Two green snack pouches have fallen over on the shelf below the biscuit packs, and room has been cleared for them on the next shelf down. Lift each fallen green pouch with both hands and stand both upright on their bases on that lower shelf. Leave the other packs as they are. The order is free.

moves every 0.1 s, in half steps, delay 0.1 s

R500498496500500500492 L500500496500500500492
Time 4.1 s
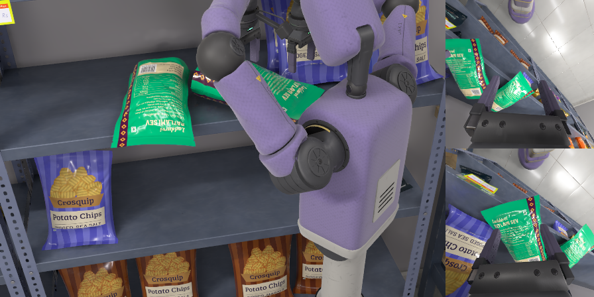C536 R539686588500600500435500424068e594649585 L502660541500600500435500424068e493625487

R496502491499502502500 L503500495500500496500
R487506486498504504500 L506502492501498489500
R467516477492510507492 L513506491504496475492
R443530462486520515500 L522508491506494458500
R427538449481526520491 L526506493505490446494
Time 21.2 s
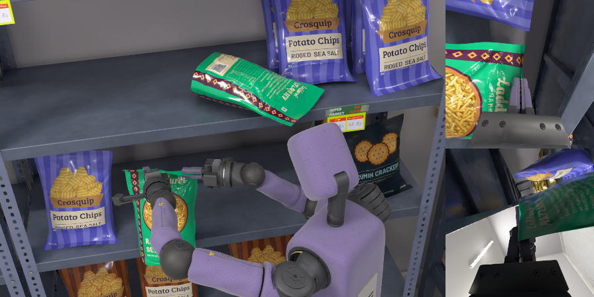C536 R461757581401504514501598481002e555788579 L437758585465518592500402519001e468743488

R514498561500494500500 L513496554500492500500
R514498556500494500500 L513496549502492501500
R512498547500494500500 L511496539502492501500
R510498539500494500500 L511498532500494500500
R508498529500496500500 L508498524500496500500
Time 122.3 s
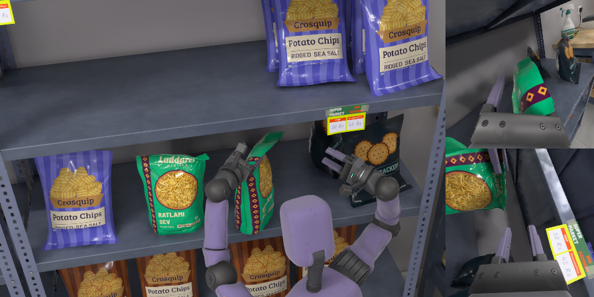C536 R558761596419477554518403485029e605823588 L509761603552498586578542454050e485805527

hold
hold
hold
hold
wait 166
L496500488
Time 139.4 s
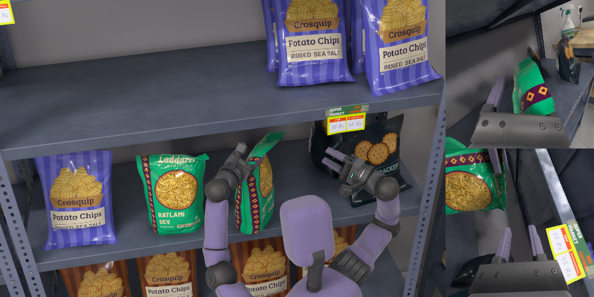C536 R558761596419477554518403485029e605823588 L509761603552498586578542454050e485805527

L492500482
L488500474
L487502470
L486502469
L487504472
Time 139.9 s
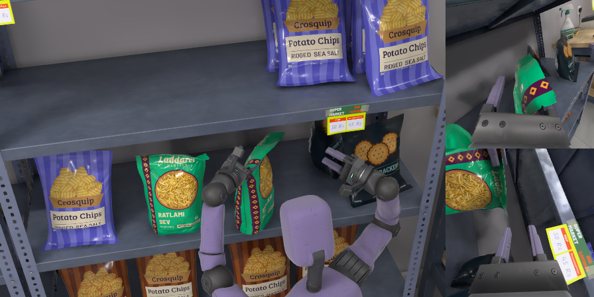C536 R558761596419477554518403485029e605823588 L506761599552498586578542454050e482808525

L492502480
hold
hold
hold
hold
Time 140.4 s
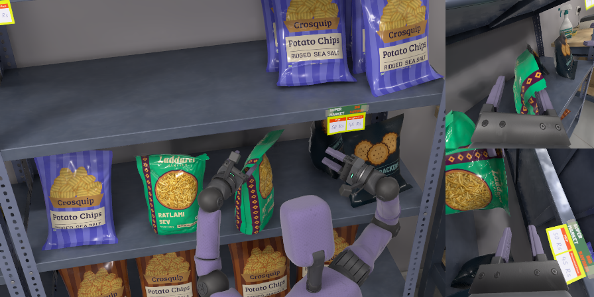C536 R558761596419477554518403485029e605823588 L504762595552498586578542454050e480810524

L499498496
hold
hold
hold
hold
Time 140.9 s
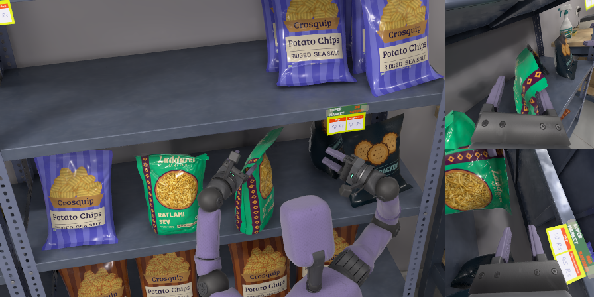C536 R558761596419477554518403485029e605823588 L504762595552498586578542454050e480809524

hold
hold
hold
hold
hold
L497498484
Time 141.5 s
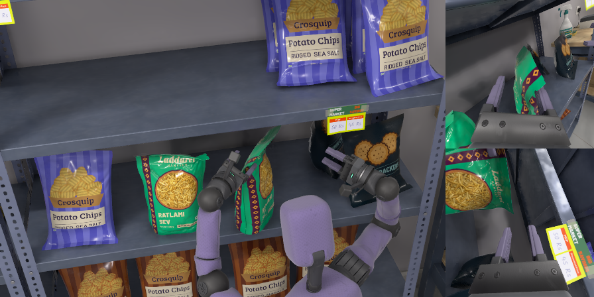C536 R558761596419477554518403485029e605823588 L504762595552498586578542454050e480809524

L493500472
L486500461
L480500455e476514479
L476504449e473516475
L474512448e473524473
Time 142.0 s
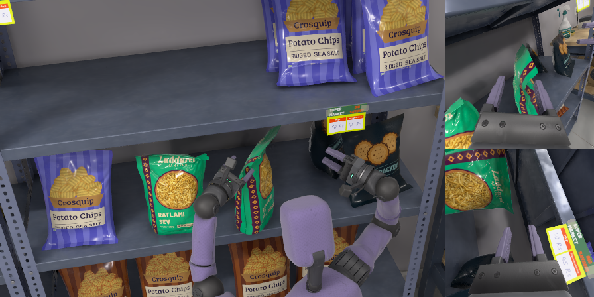C536 R558761596419477554518403485029e605823588 L500762587551498586578542454050e474813519

L476530455498500499500
L478552462494500498476
L482574474489498494500
L488590485488498493500
L498600495485498495500
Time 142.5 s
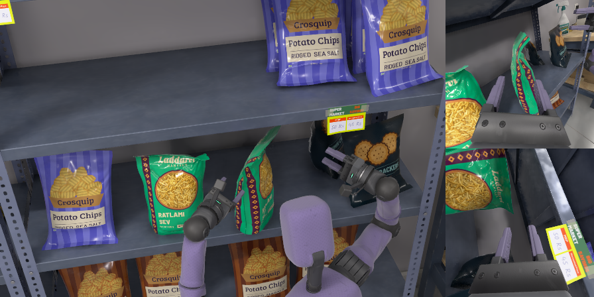C536 R558761596419477554518403485029e605823588 L494774578550500586580538453048e469824512

L503604503483498494500
L507602509483498494500
L509600512483496494500
L511592517483496494500
L515580523485498495500
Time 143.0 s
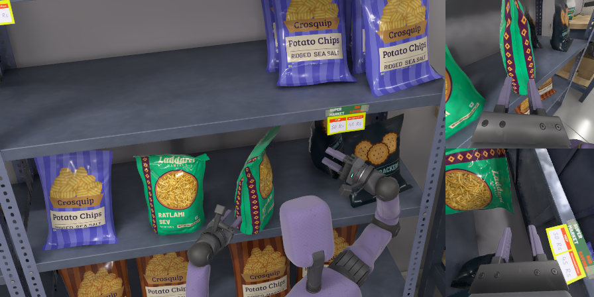C536 R558761596419477554518403485029e605823588 L495804580548510587584525451026e472846505

L516564525489498496500
L515548524492498497500
L512532519494500498500
L510520512496500499500
L505508504
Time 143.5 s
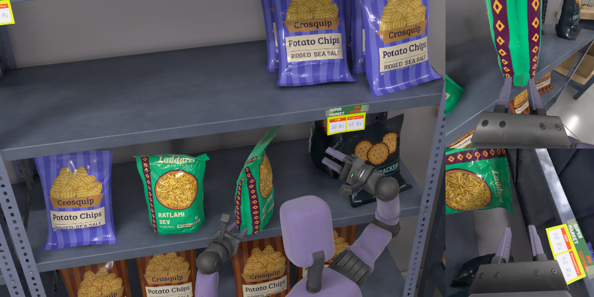C536 R558761596419477554518403485029e605823588 L498818587547516587585518450026e476850506

hold
hold
hold
L501498498
hold
L501498498
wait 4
L506500506
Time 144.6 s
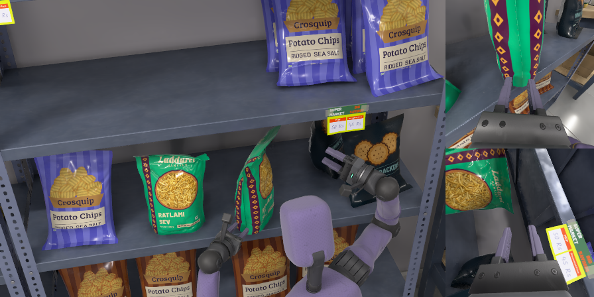C536 R558761596419477554518403485029e605823588 L499820588547517587585517450026e477851507

L511502517499500502500
L513502522
L513500522500498500500
L514498520
L513498517
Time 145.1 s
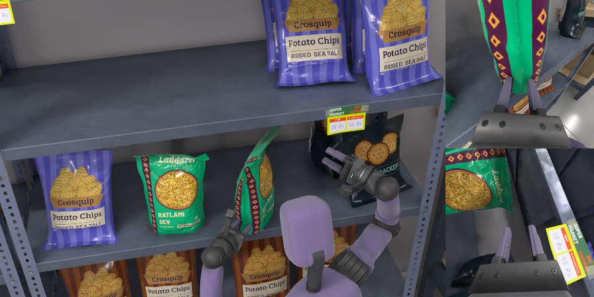C536 R558761596419477554518403485029e605823588 L502820594547518587585517451026e479849511

L515498518
L514498520
L512498519
L513500517
L513500517
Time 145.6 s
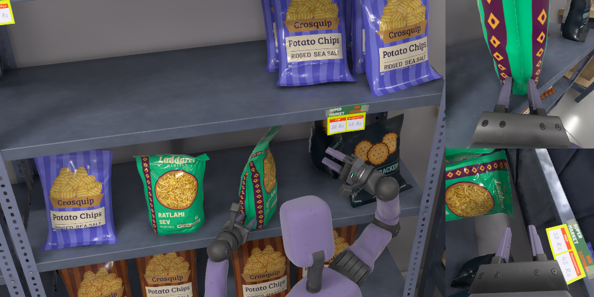C536 R558761596419477554518403485029e605823588 L505820600547518587585517451026e482848516

L511498517
L510498514
L509498512
L505498508
L505498504
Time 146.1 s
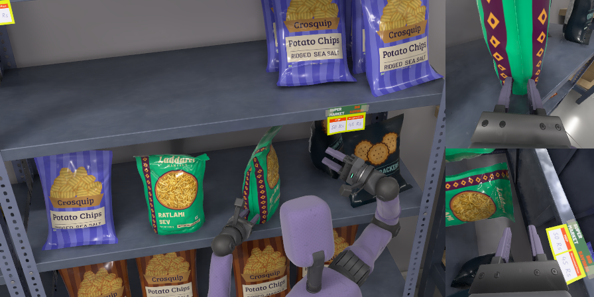C536 R558761596419477554518403485029e605823588 L508820604547518587585517451026e484846519

hold
hold
L501498498
hold
hold
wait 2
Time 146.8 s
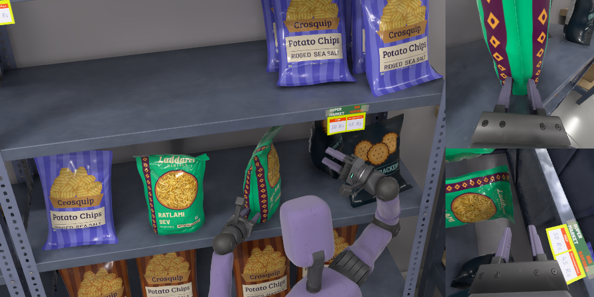C536 R558761596419477554518403485029e605823588 L508820605546517587585517451026e484846519

hold
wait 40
L498498489
L493496478500502500500
L483492464
L475490451500500500540
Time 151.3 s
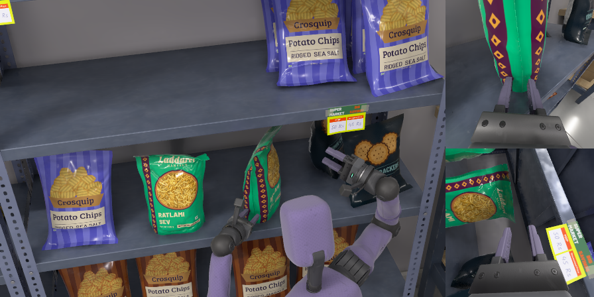C536 R558761596419477554518403485029e605823588 L507820602547518586585517450026e483846518

L470488436500500500540
L467486426500500500539
L468484418e465508449
L473484416
L480488420
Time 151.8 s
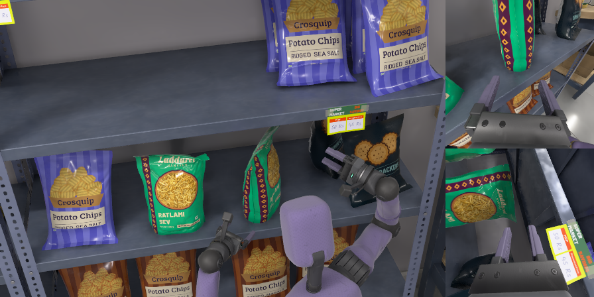C536 R558761596419477554518403485029e605823588 L498817584546518587585517451068e476850506

L485488429
L492492446
L498496465
L500498483
hold
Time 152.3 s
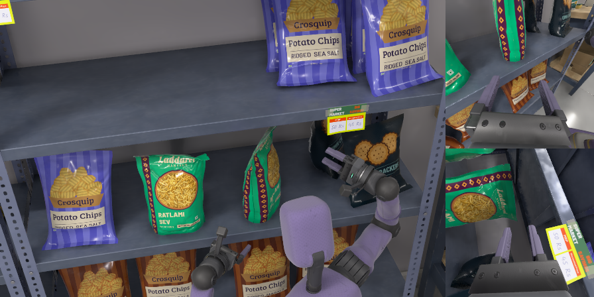C536 R558761596419477554518403485029e605823588 L495815569547518587585517451068e471852495

hold
hold
hold
hold
hold
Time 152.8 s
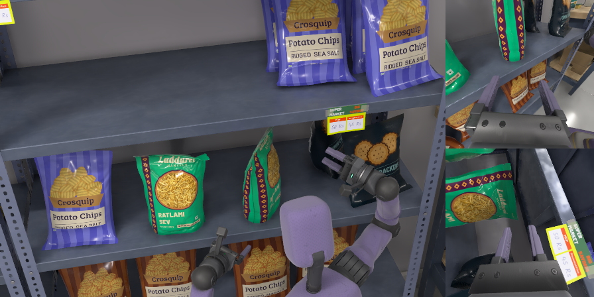C536 R558761596419477554518403485029e605823588 L495815569547518587585517450068e471852495

hold
hold
hold
hold
hold
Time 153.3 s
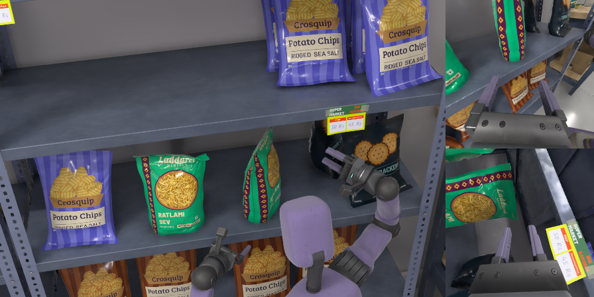C536 R558761596419477554518403485029e605823588 L495815569547518587585517450068e471851495

done
